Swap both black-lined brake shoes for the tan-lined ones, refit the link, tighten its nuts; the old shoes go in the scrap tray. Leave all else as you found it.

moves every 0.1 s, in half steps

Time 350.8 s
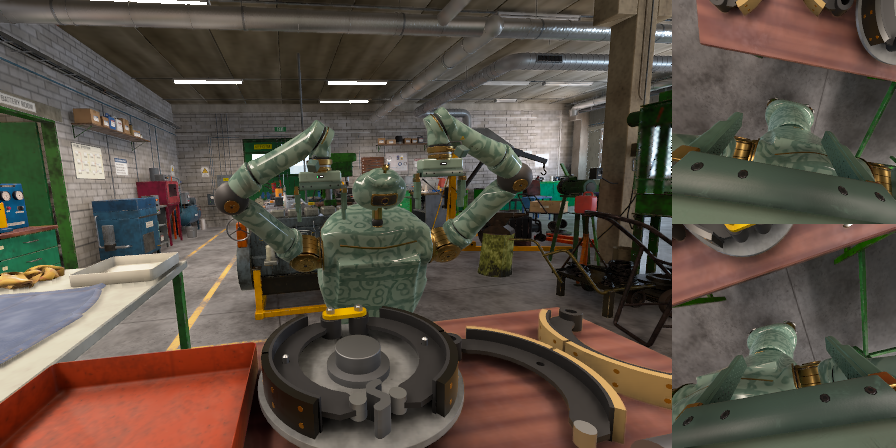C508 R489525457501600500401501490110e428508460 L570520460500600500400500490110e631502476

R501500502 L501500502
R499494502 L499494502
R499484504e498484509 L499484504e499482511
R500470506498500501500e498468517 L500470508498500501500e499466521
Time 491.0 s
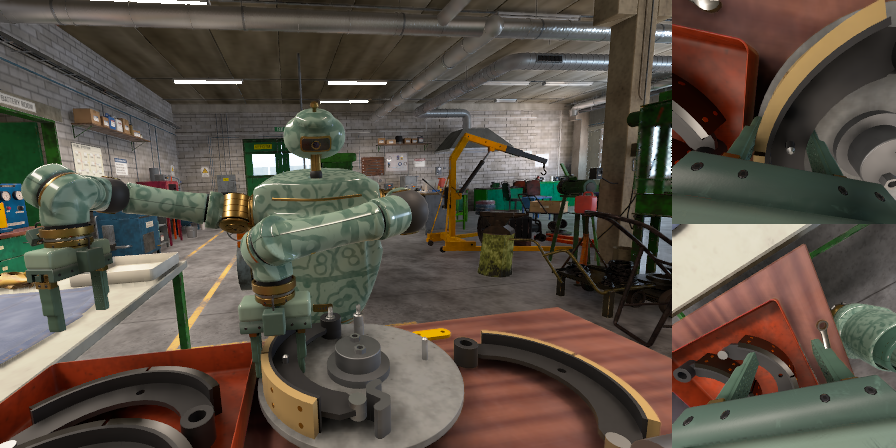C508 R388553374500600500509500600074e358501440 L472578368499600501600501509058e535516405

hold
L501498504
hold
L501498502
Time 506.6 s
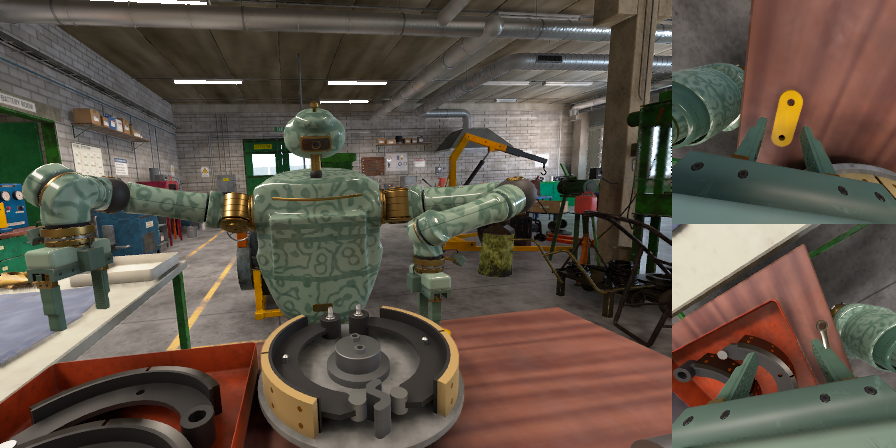C508 R388553374500600500509500600074e358501440 L549583413500600500515500401047e614513443

L502500499
hold
hold
L502512501
L504524501
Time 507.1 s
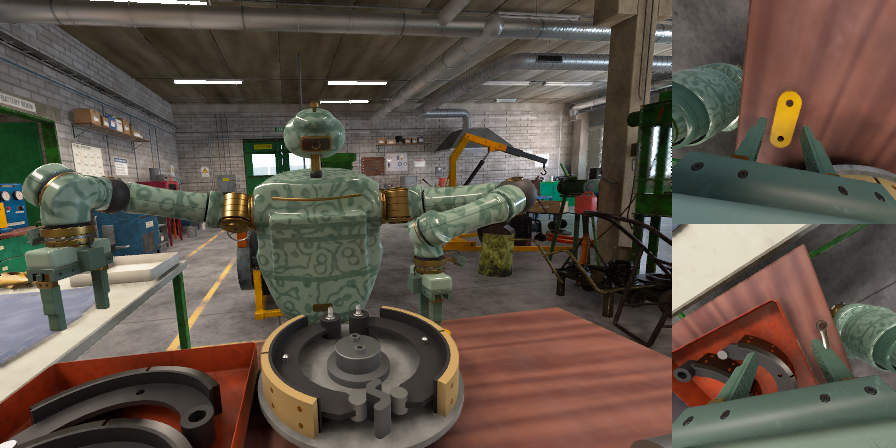C508 R388553374500600500509500600074e358501440 L549584413500600500515500401047e614513443

L502526499
L500520500
L501512502
L501504502500500500460
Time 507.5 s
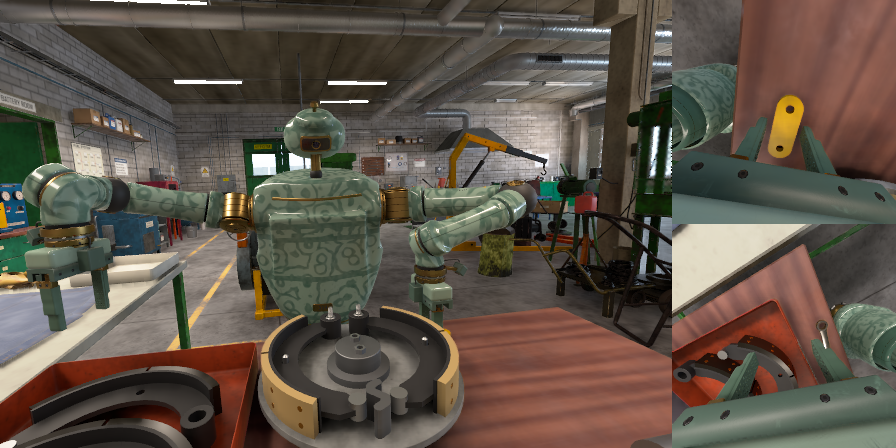C508 R388553374500600500509500600074e358501440 L549588412500600500515500401047e614515443

L500500500500500500460
L500498500500500500462
hold
hold
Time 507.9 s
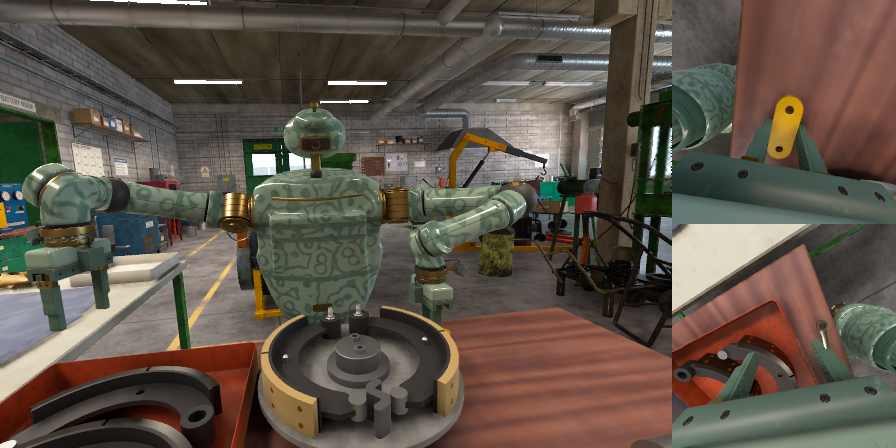C508 R388553374500600500509500600074e358501440 L549588412500600500515500401033e614515443

L500486500
L500470500
L499448502
L499424502
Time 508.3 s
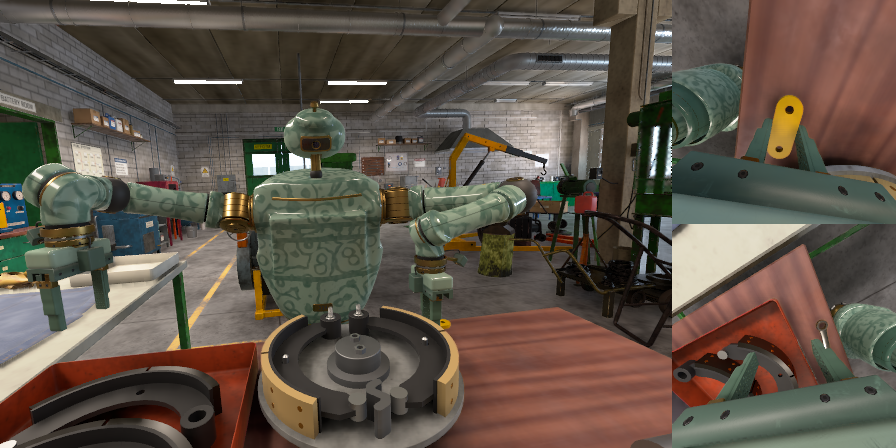C508 R388553374500600500509500600074e358501440 L549581412500600500515500401033e614513444

L498400501
L493388498
L471398491e478444481
L442418484
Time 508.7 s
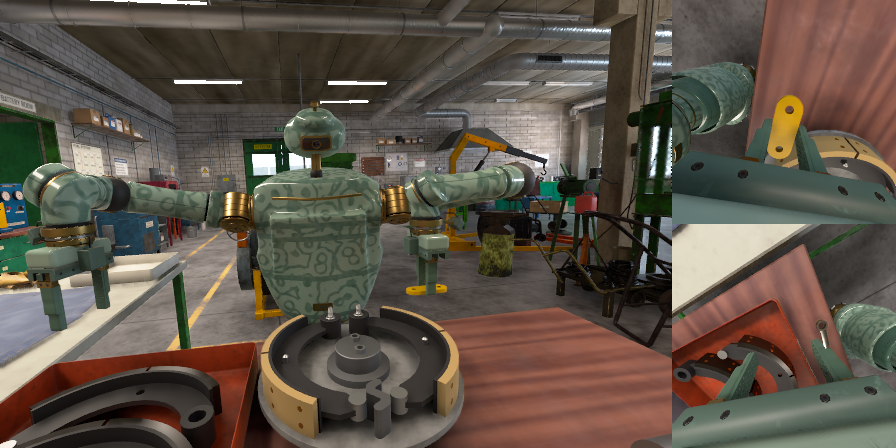C508 R388553374500600500509500600074e358501440 L545559411500600500515500401033e613503444

L412452474
L390484467
L381498466
L381498466
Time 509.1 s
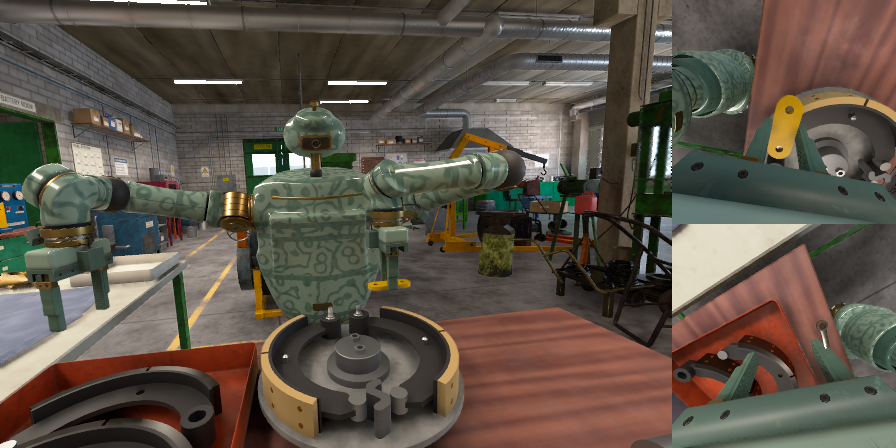C508 R388553374500600500509500600074e358501440 L522556405501600501515501401033e595497426

L386498470
L395502472
L419510476498500501500
L446518483
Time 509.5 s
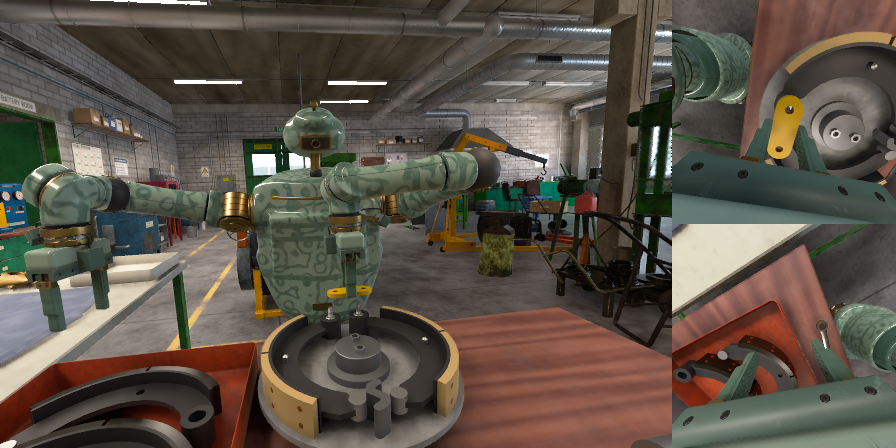C508 R388553374500600500509500600074e358501440 L502557400501600501515501401033e575496413

L473520493
L493518498
L500510500
hold
